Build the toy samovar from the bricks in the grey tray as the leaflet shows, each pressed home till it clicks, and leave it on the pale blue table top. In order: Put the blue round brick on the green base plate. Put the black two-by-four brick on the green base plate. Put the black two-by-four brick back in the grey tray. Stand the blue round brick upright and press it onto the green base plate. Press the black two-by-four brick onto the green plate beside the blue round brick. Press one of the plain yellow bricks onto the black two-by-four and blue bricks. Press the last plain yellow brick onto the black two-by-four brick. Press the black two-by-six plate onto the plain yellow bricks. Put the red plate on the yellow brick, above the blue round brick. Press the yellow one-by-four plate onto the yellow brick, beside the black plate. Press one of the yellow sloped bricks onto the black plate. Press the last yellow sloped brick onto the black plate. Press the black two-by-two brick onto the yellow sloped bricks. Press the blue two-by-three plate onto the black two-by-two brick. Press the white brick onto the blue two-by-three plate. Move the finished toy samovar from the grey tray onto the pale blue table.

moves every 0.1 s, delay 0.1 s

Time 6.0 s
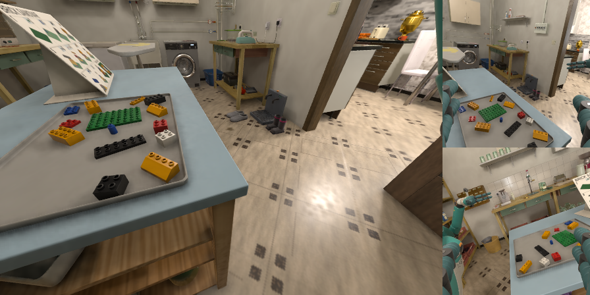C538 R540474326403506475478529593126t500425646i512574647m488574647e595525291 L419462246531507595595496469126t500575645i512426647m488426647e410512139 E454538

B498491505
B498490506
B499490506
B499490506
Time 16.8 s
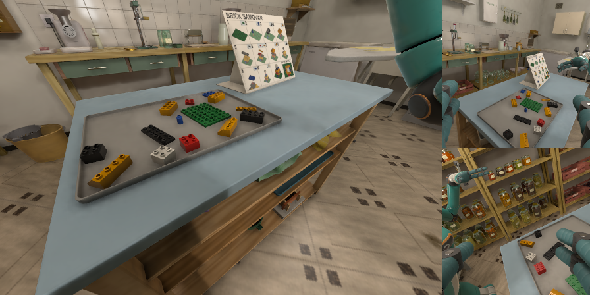C538 R517479325412529462470529591092t500442646i512552647m488552647e591518306 L419462246531507595595496469126t500575645i512426647m488426647e410512139 E454538

R457512490510494484500t500508500i500488500m500488500
R458514490513496483500t500508500i500495500m500495500
R459516489516497482500t500509500i500495500m500495500
R462519491518498481500t500509500i500496500m500496500
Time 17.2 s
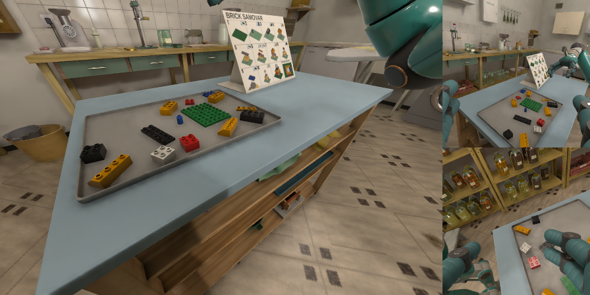C538 R498484321426555460467523592071t500451646i512539647m488539647e585507320 L419462246531507595595496469126t500575645i512426647m488426647e410512139 E454538

R467521494520499481500t500509500
R474521499522501482500t500501500i500496500m500496500
R479521505524502484500t500508499i500491499m500491499
R485522512524503485500t500502500i500499500m500499500e470477516
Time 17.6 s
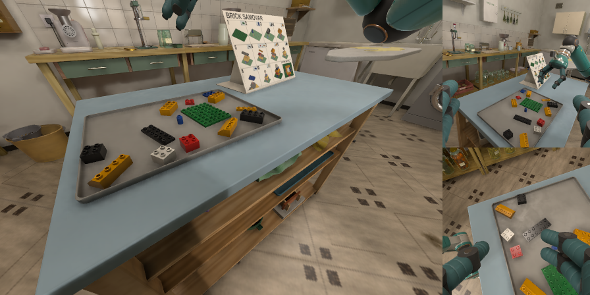C538 R484494319447582478469505595058t500460646i512535647m488535647e575490334 L419462246531507595595496469126t500575645i512426647m488426647e410512139 E454538

R489523519523504485500t500510499i500494499m500494499e473477513
R492527525520504485500t500501500i500504500m500504500e478479510
R494530529515504485500e482483507
R494535527507503486500e482492504
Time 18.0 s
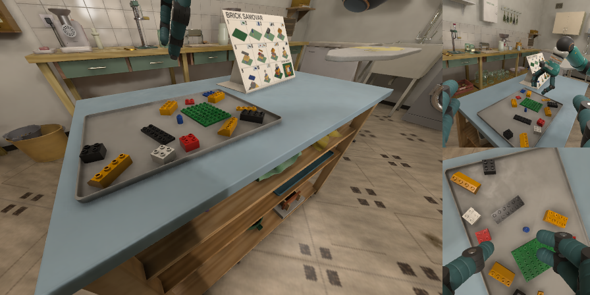C538 R478504327467594510472480594047t500467645i512531646m488531646e563480340 L419462246531507595595496469126t500575645i512426647m488426647e410512139 E454538

R492538523500502487500e481504501
R492540517495500488500
R493537513493500490500
R495532508493500492500
